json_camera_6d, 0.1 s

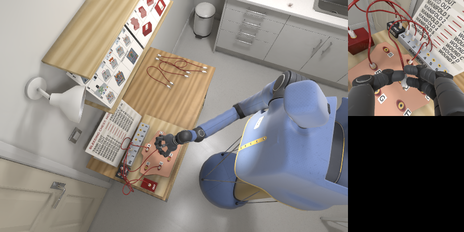R -103 211 1497, -64 35 69, -35 -93 14, 0, tips 0 -14 159, 15 4 159, -15 11 160. Base. Camera 2438, 0 -38 -93
{"arm": {"position": [-0.103, 0.211, 1.497], "rotation": [-0.687, 0.152, -0.711, -0.350, -0.926, 0.141], "gripper": 0.000, "thumb": [0.000, -0.014, 0.159], "index": [0.015, 0.004, 0.159], "middle": [-0.015, 0.011, 0.160]}, "base": [0.000, 0.000, 0.000]}

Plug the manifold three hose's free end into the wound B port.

{"arm": {"position": [-0.118, 0.222, 1.482], "rotation": [-0.491, 0.138, -0.860, -0.404, -0.911, 0.084], "gripper": 0.000, "thumb": [0.000, -0.002, 0.151], "index": [0.015, -0.003, 0.155], "middle": [-0.015, 0.000, 0.154]}, "base": [0.000, 0.000, 0.000]}
